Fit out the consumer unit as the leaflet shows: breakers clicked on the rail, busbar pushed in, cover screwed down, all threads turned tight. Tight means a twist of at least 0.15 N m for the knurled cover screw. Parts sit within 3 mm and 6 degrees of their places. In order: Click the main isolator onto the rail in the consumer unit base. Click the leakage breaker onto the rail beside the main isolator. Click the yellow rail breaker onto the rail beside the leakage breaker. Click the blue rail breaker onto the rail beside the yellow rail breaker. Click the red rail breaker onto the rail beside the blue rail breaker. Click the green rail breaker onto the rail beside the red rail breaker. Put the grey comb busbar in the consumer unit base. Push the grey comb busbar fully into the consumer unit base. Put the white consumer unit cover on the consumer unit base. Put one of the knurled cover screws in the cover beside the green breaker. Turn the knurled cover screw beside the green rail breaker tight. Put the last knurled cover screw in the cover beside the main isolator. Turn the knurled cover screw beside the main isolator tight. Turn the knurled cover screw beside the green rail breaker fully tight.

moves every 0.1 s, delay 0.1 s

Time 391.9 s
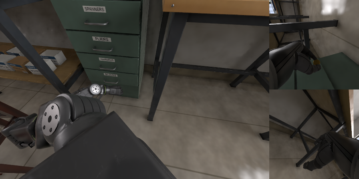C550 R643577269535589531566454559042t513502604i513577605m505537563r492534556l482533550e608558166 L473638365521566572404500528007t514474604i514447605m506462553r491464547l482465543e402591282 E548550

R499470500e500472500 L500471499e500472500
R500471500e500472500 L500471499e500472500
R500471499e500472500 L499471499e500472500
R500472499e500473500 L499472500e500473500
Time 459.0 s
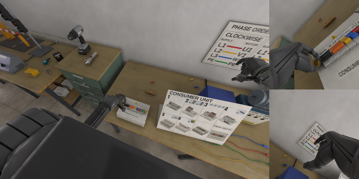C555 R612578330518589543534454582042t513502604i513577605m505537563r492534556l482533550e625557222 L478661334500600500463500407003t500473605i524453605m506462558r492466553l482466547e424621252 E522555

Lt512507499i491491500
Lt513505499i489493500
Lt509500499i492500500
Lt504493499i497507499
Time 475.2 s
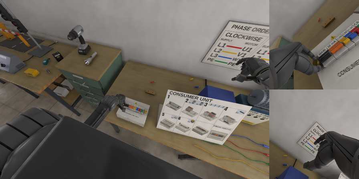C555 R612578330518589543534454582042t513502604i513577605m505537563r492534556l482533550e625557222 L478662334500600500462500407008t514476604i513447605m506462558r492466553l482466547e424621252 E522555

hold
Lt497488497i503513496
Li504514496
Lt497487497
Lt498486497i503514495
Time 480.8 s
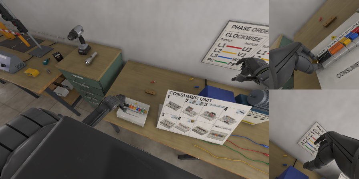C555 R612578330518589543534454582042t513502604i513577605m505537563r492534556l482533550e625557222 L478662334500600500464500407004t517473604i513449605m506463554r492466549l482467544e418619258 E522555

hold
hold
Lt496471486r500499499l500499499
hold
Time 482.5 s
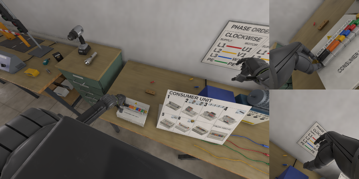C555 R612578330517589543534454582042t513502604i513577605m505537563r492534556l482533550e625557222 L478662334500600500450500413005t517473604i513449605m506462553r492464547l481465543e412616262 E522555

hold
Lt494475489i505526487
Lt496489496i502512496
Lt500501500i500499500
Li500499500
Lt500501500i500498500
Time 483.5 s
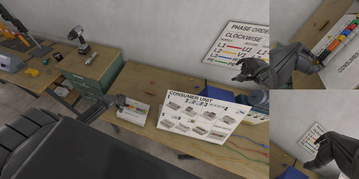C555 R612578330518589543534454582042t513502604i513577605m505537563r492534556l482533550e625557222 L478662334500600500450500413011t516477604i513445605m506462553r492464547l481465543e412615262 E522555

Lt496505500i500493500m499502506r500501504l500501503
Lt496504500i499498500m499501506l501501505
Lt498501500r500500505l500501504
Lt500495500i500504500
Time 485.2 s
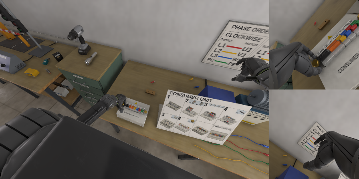C555 R612578330518589543534454582042t513502604i513577605m505537563r492534556l482533550e625557222 L478662334500600500453500412017t512481604i513440605m505464562r492466556l482467550e413616261 E522555

L499500500500478500500
L500500499500477500500
L500500499500476500500
L499500499500476501500i499500500
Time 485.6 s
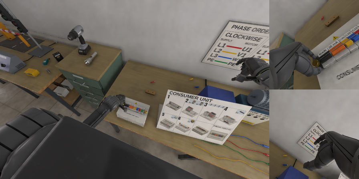C555 R612578330518589543534454582042t513502604i513577605m505537563r492534556l482533550e625557222 L478662334501600500473500404016t512481604i513441605m505464562r492466556l482467550e421620255 E522555

L499500499500478501500
L499500499500482501500e521506495
L500500500500487500500
L499500500
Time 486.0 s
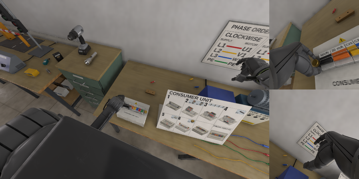C555 R612578330518589543534454582042t513502604i513577605m505537563r492534556l482533550e625557222 L478662334500600500497500400017t512481604i512440605m505464562r492466556l482467550e431623251 E522555

hold
hold
Lt501500500
hold
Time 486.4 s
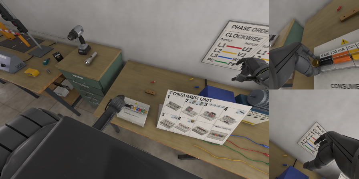C555 R612578330518589543534454582042t513502604i513577605m505537563r492534556l482533550e625557222 L478662334500600500503500400016t512481604i512441605m505464562r492466556l482467550e432624251 E522555

Lt501499500i500502500
Lt501495500i501505500
hold
Li500506500
Lt500496500i500505500
Li500506500
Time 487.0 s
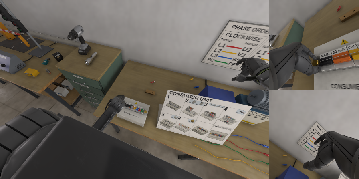C555 R612578330518589543534454582042t513502604i513577605m505537563r492534556l482533550e625557222 L478662334500600500503500400010t513477604i513445606m505464562r492466556l482467550e432624251 E522555

Lt500501500i501507500
L499501499t500499500i501505499
Lt501489497i502512496m500500499r500500499l501500499
Lt502476492i504523490m500500497r500500497l501500498
Lt504468485i506531483
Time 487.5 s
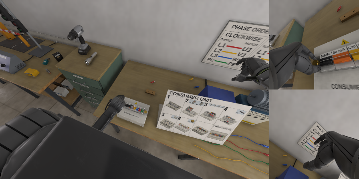C555 R612578330518589543534454582042t513502604i513577605m505537563r492534556l482533550e625557222 L478662334500600500503500400007t513475604i513448606m505463562r492466555l482467550e432624251 E522555

Lm500500497l501500498
Lt503469485i505531483m500500497r500500498l500500498
Lr500500498
Lm500500497r500500498l500500498
L499500499500504500500
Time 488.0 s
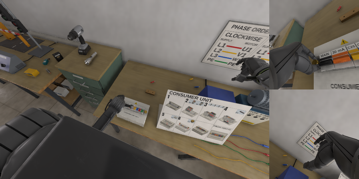C555 R612578330517589543534454582042t513502604i513577605m505537563r492534556l482533550e625557222 L478662334500600500503500400005t513474604i514449606m505463557r492466551l482467547e432624251 E522555

L499500499500510500500t504470485m500500498r500500498l501499498
L499500499500514500500m500500498r500500498
L499500499500517500500
L499500499500518500500t503473488i506529486m500499498r500499498l500500498
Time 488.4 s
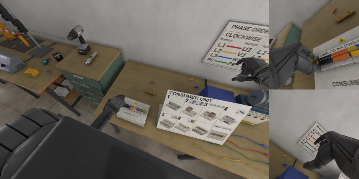C555 R612578330517589543534454582042t513502604i513577605m505537563r492534556l482533550e625557222 L478662334500600500493500400005t514473604i513449606m505463554r492466549l483466545e429623252 E522555

L499500499500518500500t502470486i506531483
L499500499499518500500l499499499
L500500499499518500500r499499499
L500500499500518500500
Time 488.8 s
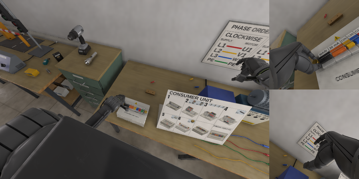C555 R612578330518589543534454582042t513502604i513577605m505537563r492534556l482533550e625557222 L478662334500600500474500403005t517473604i513448606m505462553r492465548l482466543e422620255 E522555

L500500499500518500500
L499500500500514500500e480489515
hold
L498500500t498471486r500499499
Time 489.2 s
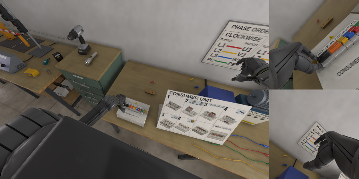C555 R612578330517589543534454582042t513502604i513577605m505537563r492534556l482533550e625557222 L478662334499600500458500409004t517472604i513450605m505462553r491465547l481465543e415617260 E522555

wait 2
Lt499475489i505527486
Lt498489497i502512496
Lt500501500i500499500
hold
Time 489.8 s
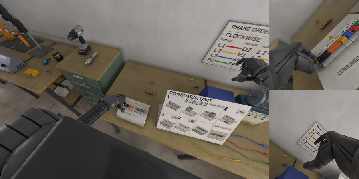C555 R612578330517589543534454582042t513502604i513577605m505537563r492534556l482533550e625557222 L478662334500600500456500410005t518473604i513449605m505462553r491464547l481465543e414616261 E522555

Lt500501500i500498500
Lt499501500i500498500
Lt499504500i500496500r500500501
Lt496508500i499492500m500500503r500502503l500501503
Lt495507500i499491500m500500504r500502505
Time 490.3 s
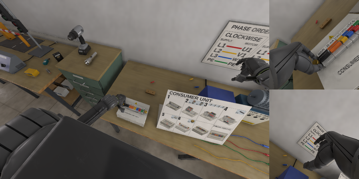C555 R612578330518589543534454582042t513502604i513577605m505537563r492534556l482533550e625557222 L478662334500600500456500410010t518477604i513446605m505462553r491464547l481465543e414616261 E522555

Lt496504500i499492500m500500505r500501503l501501505
Lt498501500i500494499m500500505r500502503
Lm500500504r500501503l500500502
Lt499499500i500497500m500501504r500500504l500501502
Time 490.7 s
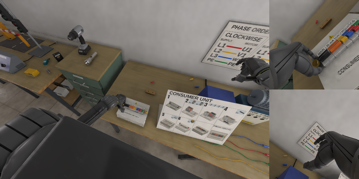C555 R612578330518589543534454582042t513502604i513577605m505537563r492534556l482533550e625557222 L478662334500600500456500410020t513482604i512437605m505463559r492467552l482467548e414616261 E522555

Lt500491499i501508500m500501502
Lt501481495i502519496m500501499r500499499l501500499
Lt503472490i504529491m500500497
Lt499506501i499496501m500500501r500500501l500500501
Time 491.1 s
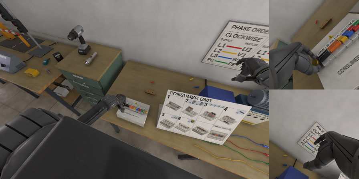C555 R612578330518589543534454582042t513502604i513577605m505537563r492534556l482533550e625557222 L478663334500600500456500410007t513475603i514447603m505464561r492466554l482467549e414616261 E522555

Lt499509501i498491502m500500502r500500502
Lt499510501i498490502
Li499495501
Lt500501500i500499500
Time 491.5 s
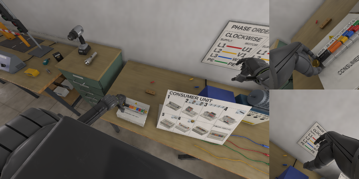C555 R612578330518589543534454582042t513502604i513577605m505537563r492534556l482533550e625557222 L478662334500600500456500410018t512483604i513439605m505464562r492466555l482467550e414616261 E522555

Lt500498500
hold
Li500501500
L499500499500495500500t500496499i500504499
L499500499500489499500t501487497i501513497m500500498r500500498l501500498
L499500499500483499500t502480495i503519495m500500497
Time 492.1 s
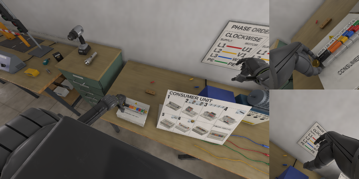C555 R612578330518589543534454582042t513502604i513577605m505537563r492534556l482533550e625557222 L478662334500600500458500409015t513480604i513441605m505464562r492466555l482467550e415617260 E522555

L499500499500478500500t500504501i500497501m500500501r500500501l501500500
L499500500500478500500t500507502i499492502m500500502l500500501
L499500500500484500500t500508502i498491502
Lt500505501
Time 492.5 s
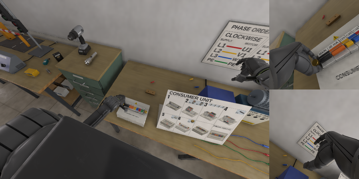C555 R612578330518589543534454582042t513502604i513577605m505537563r492534556l482533550e625557222 L478662334501600500476500403012t513478604i514443605m505464562r492466555l482467549e421620256 E522555

Lt500504500
Li499498500
hold
L499500500t500499500i499499500
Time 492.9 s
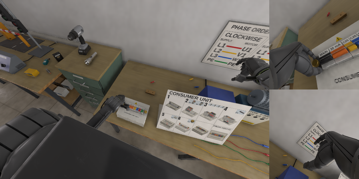C555 R612578330518589543534454582042t513502604i513577605m505537563r492534556l482533550e625557222 L478662334501600500483500401019t512483605i513440606m505464562r492466556l482467550e424621254 E522555

Lt500498500
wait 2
Lt500499500
hold
L499500499500497500500i500499500
L499500499500493500500i500500499
L498500499500489500500i500500499
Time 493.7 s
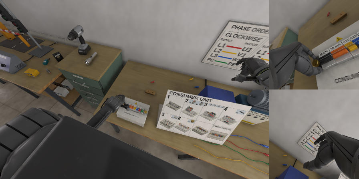C555 R612578330518589543534454582042t513502604i513577605m505537563r492534556l482533550e625557222 L478662334500600500484500401017t513481605i512440605m505464562r492466556l482467550e424621254 E522555

L498500500500487500500i500501500
L498500500500487500500
L499500500500488500500
hold
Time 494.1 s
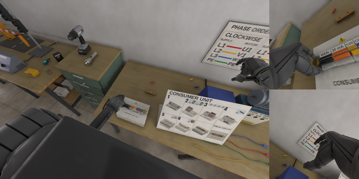C555 R612578330518589543534454582042t513502604i513577605m505537563r492534556l482533550e625557222 L478662334501600500496500400017t512481605i512440605m505464562r492466556l482467550e429623252 E522555

hold
L499500499
L499500499500499500500
hold
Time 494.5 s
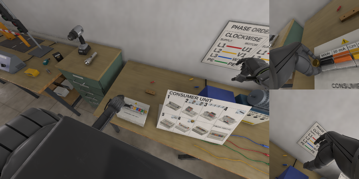C555 R612578330518589543534454582042t513502604i513577605m505537563r492534556l482533550e625557222 L478662334500600500503500400017t512481605i512440605m505464562r492466556l482467550e432623251 E522555

hold
Lt500497500i500503500
Lt500494500i500505500
hold
Lt500495500i500505500
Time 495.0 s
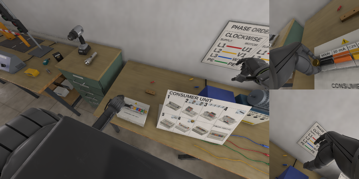C555 R612578330518589543534454582042t513502604i513577605m505537563r492534556l482533550e625557222 L478662334500600500503500400011t512477605i512443605m505464562r492466556l482467550e432623251 E522555

Lt500495500i500505500
L499501500t500500499i501505500
L499501500500501500500t500497499i500502499
L499501500500505500500t501486495i502513495m500500499r500500498l500500499
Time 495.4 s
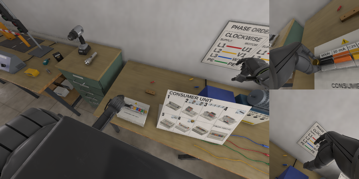C555 R612578330518589543534454582042t513502604i513577605m505537563r492534556l482533550e625557222 L478662335500600500503500400009t512476605i513446606m505464562r492466556l482467550e432624251 E522555

L499501499500511500500t503473490i504523490m500500497l501500498
L499500499501515500500t504467484i506529485r500500497
L499500500501517500500t504468485m500500497l501500498
L499500500500518500500m500500497r500500498l501500498
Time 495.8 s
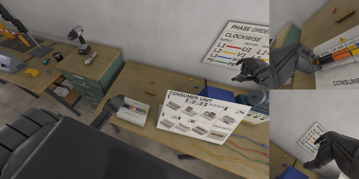C555 R612578330517589543534454582042t513502604i513577605m505537563r492534556l482533550e625557222 L478662334500600500492500400005t514473604i514448605m505464559r492466553l483467548e429623252 E522555

L499500500500518500500r500500498
L499500500500519500500m500500497r500500498l500500498
L499500500500519499500
L499500500500519499500t500470485m500500497r500500498l500500498
